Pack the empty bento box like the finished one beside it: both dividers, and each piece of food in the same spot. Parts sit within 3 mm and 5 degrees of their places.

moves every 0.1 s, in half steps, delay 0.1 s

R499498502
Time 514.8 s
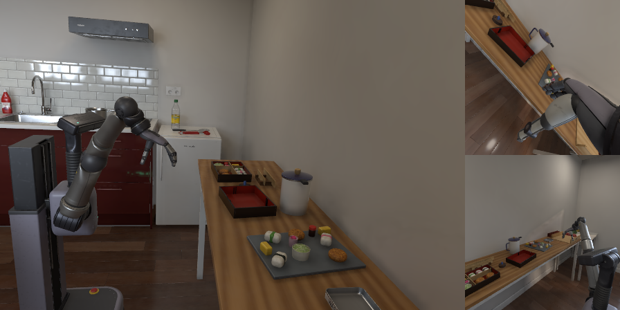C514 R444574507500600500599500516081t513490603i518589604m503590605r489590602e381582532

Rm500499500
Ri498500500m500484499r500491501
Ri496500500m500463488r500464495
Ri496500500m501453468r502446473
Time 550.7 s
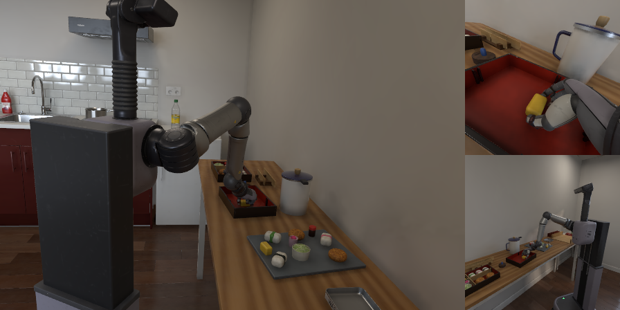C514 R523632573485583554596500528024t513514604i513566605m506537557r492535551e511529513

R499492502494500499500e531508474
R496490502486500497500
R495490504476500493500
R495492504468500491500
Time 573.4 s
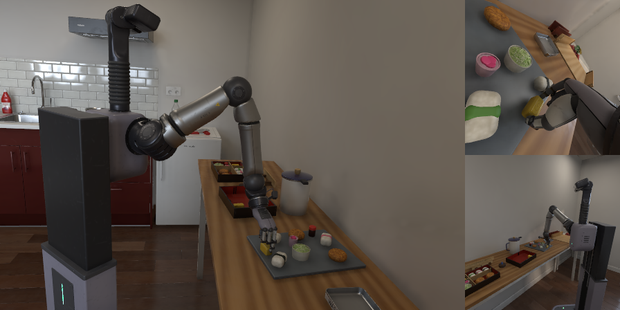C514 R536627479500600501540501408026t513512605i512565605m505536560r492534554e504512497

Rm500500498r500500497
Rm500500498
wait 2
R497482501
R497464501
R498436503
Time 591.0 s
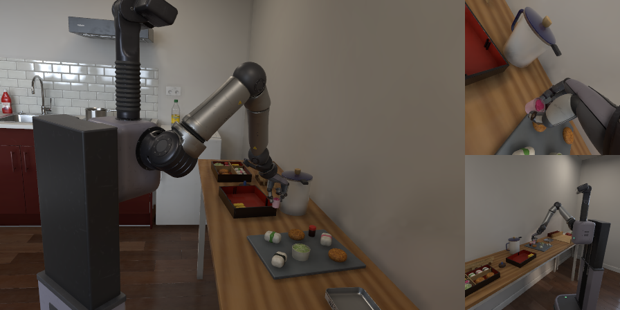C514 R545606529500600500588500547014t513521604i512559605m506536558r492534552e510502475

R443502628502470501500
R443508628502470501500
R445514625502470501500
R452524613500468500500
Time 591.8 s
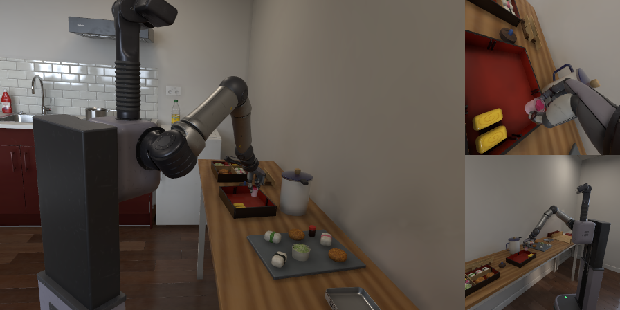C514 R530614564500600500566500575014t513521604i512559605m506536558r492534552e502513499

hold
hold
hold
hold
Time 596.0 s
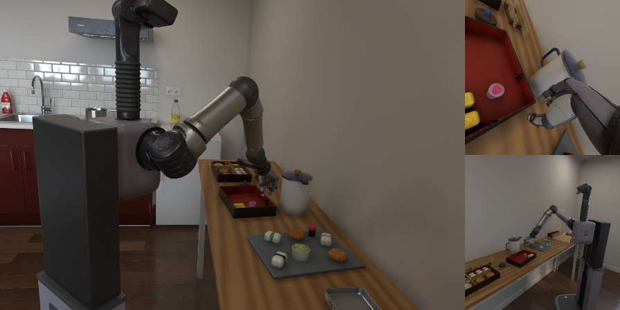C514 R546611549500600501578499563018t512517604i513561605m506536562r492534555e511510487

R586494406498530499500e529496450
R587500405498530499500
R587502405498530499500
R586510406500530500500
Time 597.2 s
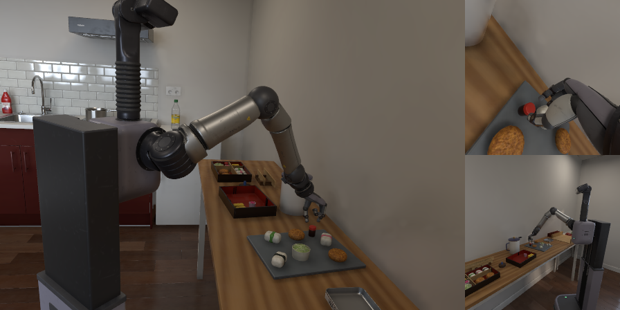C514 R580619513500600500599501517018t512517604i513561605m506536562r492534555e522517476

hold
hold
R498502499
R498508499501500498500
R499518497
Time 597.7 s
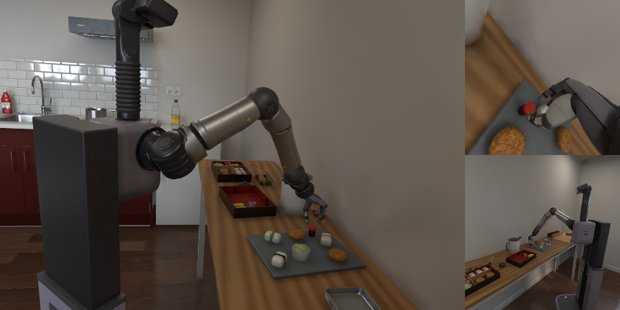C514 R580620512500600500599500517018t512517604i513561605m506536562r492534555e523518476

R498524499
R498524499
R497520501
R499514502
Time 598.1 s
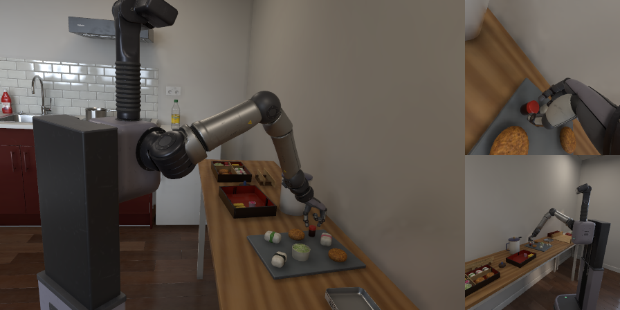C514 R580624512500600500599500516018t512517604i513561605m506536562r492534555e524521476

R497508501
R498504499
hold
hold
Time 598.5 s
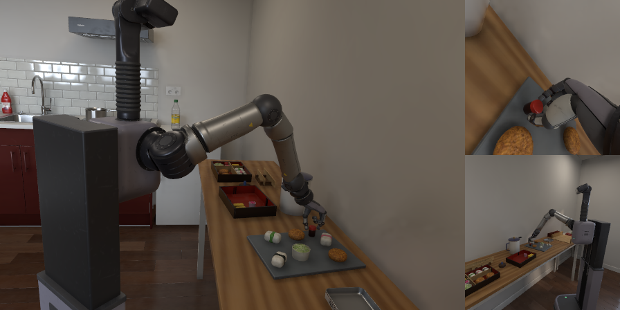C514 R580626512500600500599500517018t512517604i513561605m506536562r492534555e525522476

Rt500504500i500496500
Rt500505500i500495500
Rt500505500i500495500
Rt500505500i500495500
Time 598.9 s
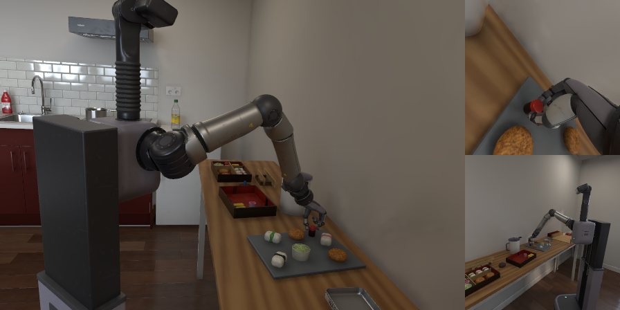C514 R581626512500600500599500516013t513521605i513557606m506536562r492534555e525522476

Rt500501500i500498500
Rt500503499i500496499m500500499r500500499
Rm500500498r500500498
Rt501505499i501495499
Rm500500498r500500498
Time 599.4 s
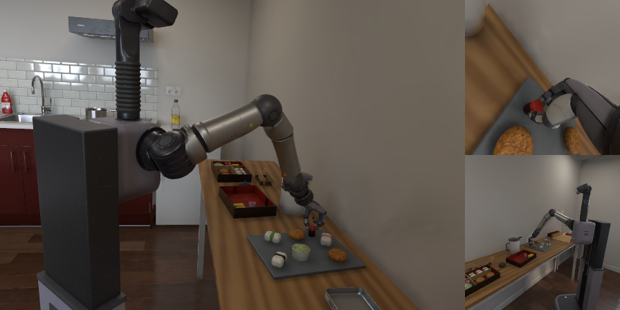C514 R581626512500600500599500517011t513522604i513555606m506536560r492534553e525522476

Rt500505499
Rm500500498
hold
R497496501
R497482501
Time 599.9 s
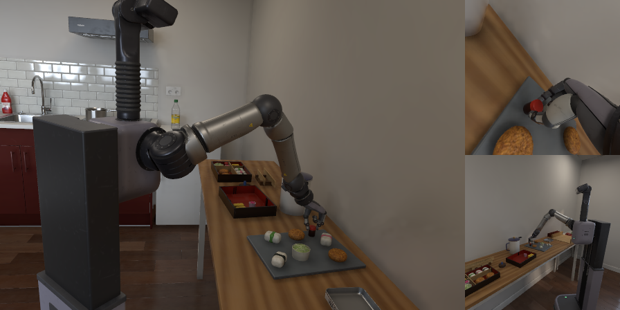C514 R581626512500600500599500517011t512522604i513555606m506536558r492534552e525522476

R497466501e491478495
R497442501e482460492
R493428500
R467422502500496500500
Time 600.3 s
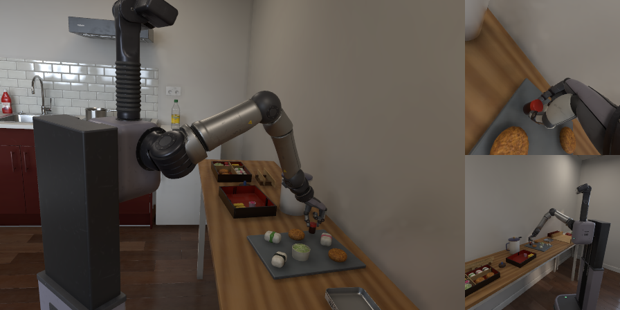C514 R581620512500600500599500516011t512522604i513555606m506536558r492534552e522516475

R435426504498492499500
R403440512498488499500
R384456521498488499500
R376472535500488500500
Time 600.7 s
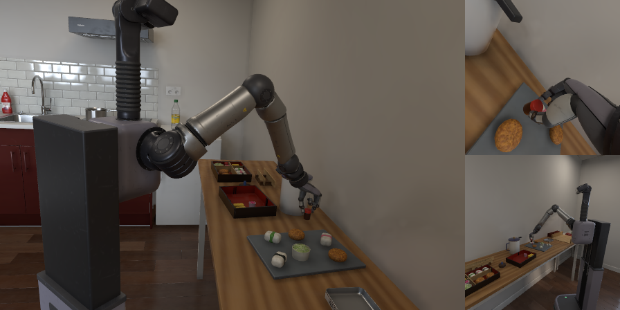C514 R570608514501600500598499521011t512522604i513555606m506536558r492534552e515505472

R378482548499488502500
R387490564499488502500
R395494578499488502500e466490543
R408500592500488500500e469502554
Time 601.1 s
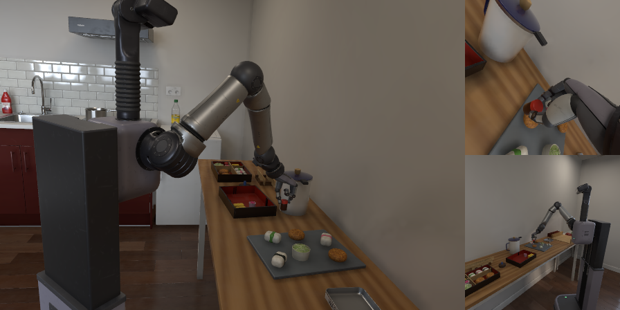C514 R550605522501600500596499528011t512522604i513555606m506536558r492534552e507500476

R418504603500486500500
R436510611500486500500
R448516615500488500500
R463526608502488501500
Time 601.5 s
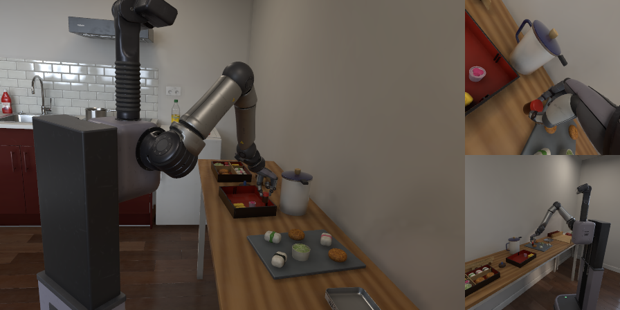C514 R537606539501600499594499535011t512522604i513555606m506536558r492534552e503504488

R474532593502488501500
R483536566502486501500t501504500i500495499r500501499
R490534542500488500500
R493522521
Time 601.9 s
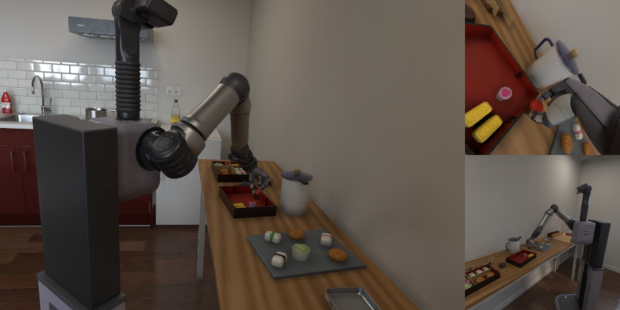C514 R532612555500600500591500542011t512522605i513555606m506536558r492535552e503511496

R495510509500496500500
hold
hold
hold
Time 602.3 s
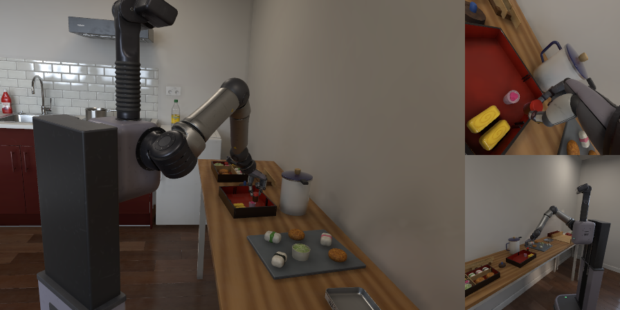C514 R532614557500600499590500544011t513522605i512555606m506536558r492535551e503513498

R499508497503500499500
R501520498
R501532498
R500536500
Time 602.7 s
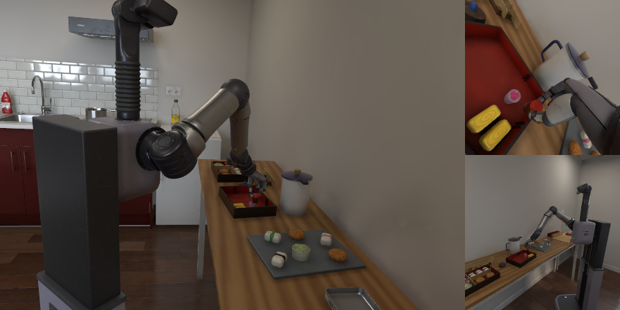C514 R532617556500600501590499544011t513522605i512555606m506536558r492535551e503515499

R497538501
R497538501
R498534499
R498528499
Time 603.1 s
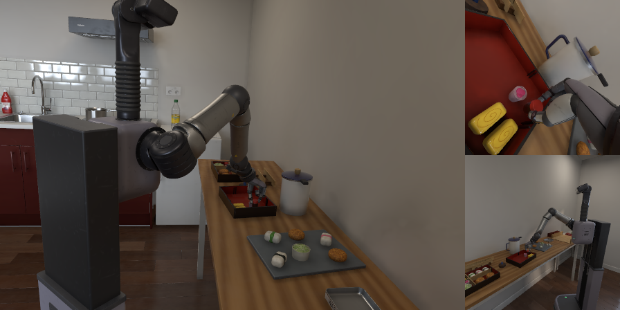C514 R532623556500600500590500544011t513522605i512555606m506536558r492535551e504519501

R498520499
R498514499
hold
R498502499t500504499i500497499
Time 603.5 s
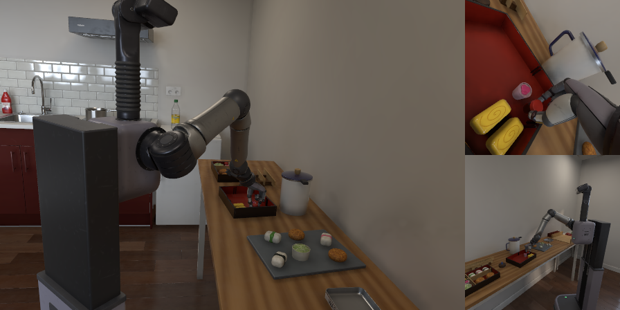C514 R532627556500600501590499544011t513522605i512555606m506536558r492535551e504522503

Rt500501500i500499500
R497500501t500499500i500501500
Rt500498500i500502500
Rt500496500i500503500
Ri500503500
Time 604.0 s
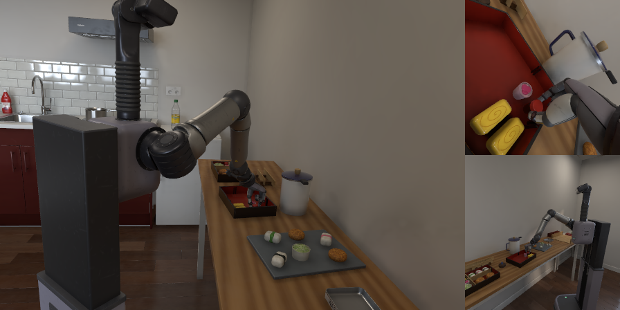C514 R532627557500600501590499544014t513520605i512557606m506536558r492535551e504522503

Rt500498500m500500501r500500501
Rt500500499m500500502r500499502
Rt500501500r500499503
Rt500501500m500500502r500499503
Rt500501500
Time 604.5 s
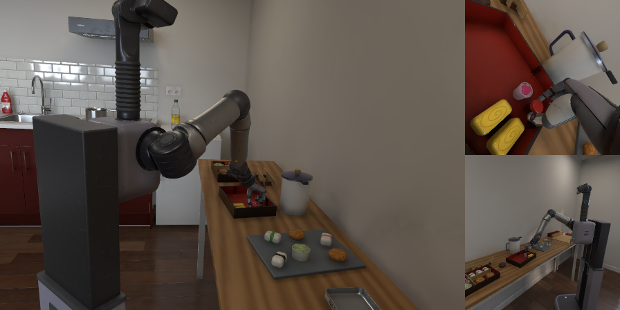C514 R532627557500600501590499544017t513518605i512560606m506536560r492534554e504522503

Rm499500502
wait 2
R498486499
R498472499t500498500i500501500
R498456503500498500500
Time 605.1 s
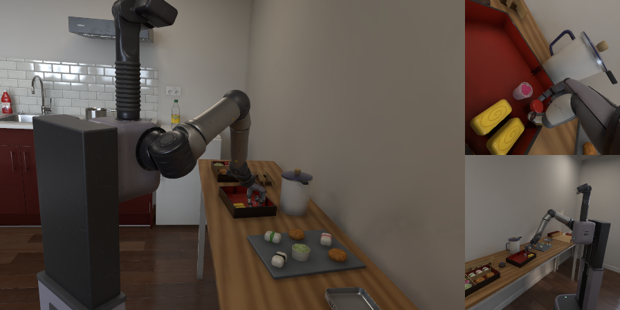C514 R532626557500600500590499544016t513519605i513560606m505536562r492534555e504521502

R497448510500494500500
R491458527500488500500
R488476546500480500500
R486496549500476500500
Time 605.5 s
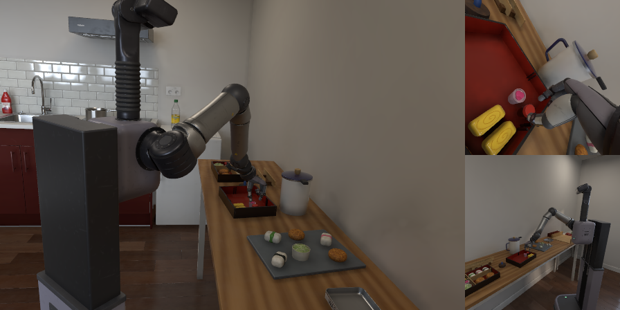C514 R532619559500600501588500548018t513517605i513561606m505536562r492534555e503517501

R489506540500476500500
R493506524500482500500
R497502510
hold
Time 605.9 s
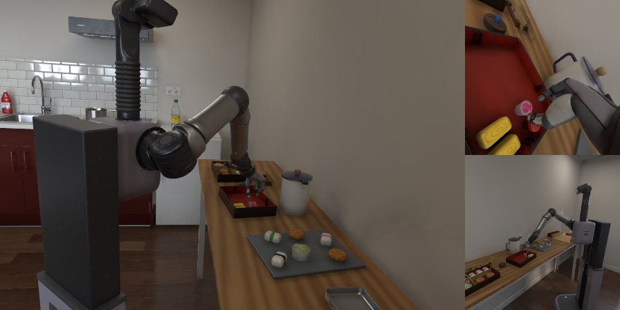C514 R530619566500600500581500559018t513517605i513561606m505536562r492534555e503519502

hold
hold
hold
R498512499
R497526501
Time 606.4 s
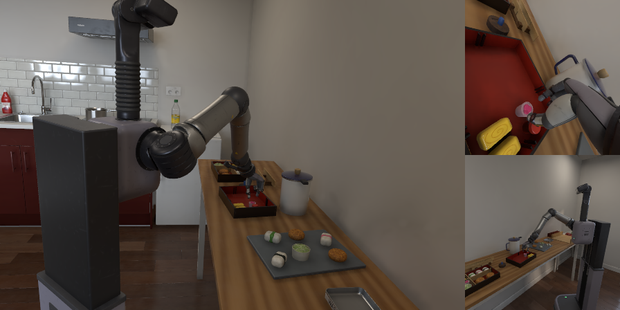C514 R530619566500600500580500559018t513517605i513561606m505536562r492534555e503520502

R497536501
R497536501500502500500
R497532501
R498524499
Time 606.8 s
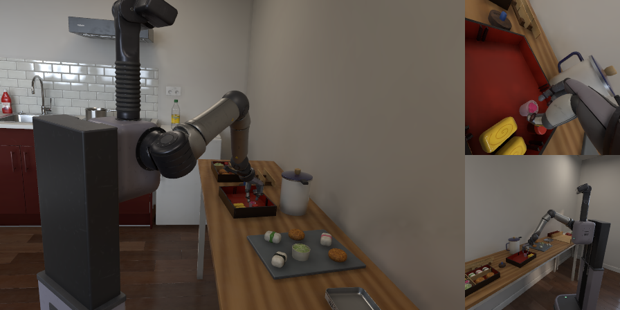C514 R530625566500600500581500559018t513517605i513561606m505536562r492534555e504524504

R498516499500500500500
R498508499
hold
hold
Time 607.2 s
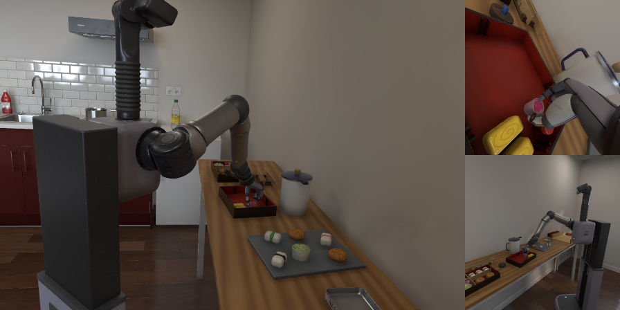C514 R530628566500600500581500559018t513517605i513561606m505536562r492534555e504526505

hold
Rt500506500i500493500
hold
Rt500506500i500492500
Rt500504499i500495498
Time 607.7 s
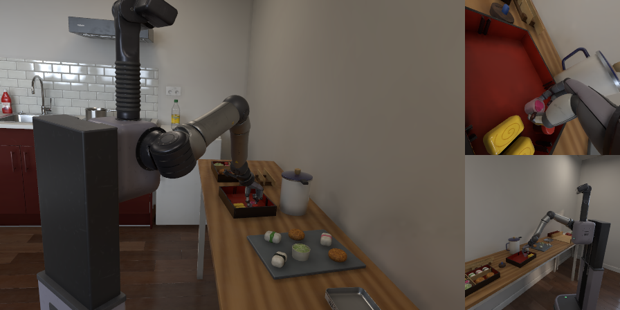C514 R530629566500600500581500559014t513520605i512558606m505536562r492534555e504526505

Ri501495498m500500499r500500499
R497498498m500500498r500500498
R494496499
R494496499
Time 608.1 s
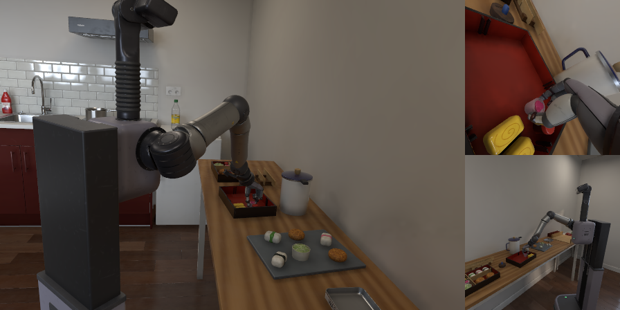C514 R530629566500600500581500559014t513519605i513557605m505536560r492534554e504526505

R494498499
hold
Rt500502500i500498500
Rt500499500i500499500
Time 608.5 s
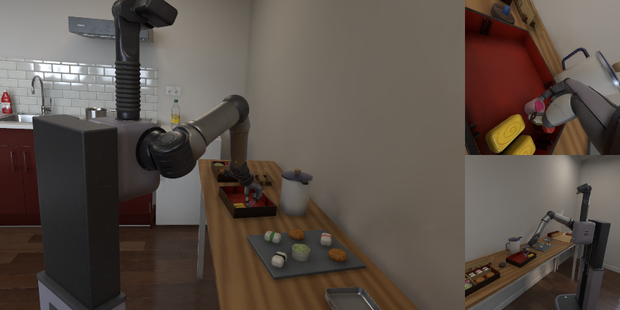C514 R529628566500600500581500559015t513519605i513557606m505536560r492534553e504526505

Rt500498500i500501500
Rt500497500i500503500
hold
Ri500503500
